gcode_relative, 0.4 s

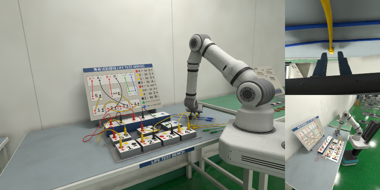R 435 -356 24, 8 -82 -56, 99 11 -1, 23. Base. Camera 33 874 421, 58 -79 -19, -81 -58 -7

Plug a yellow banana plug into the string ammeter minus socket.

G91 G1 X0.1 Y0.1 Z-5.8 A-0.2 B0.2 C0.0 S22.6
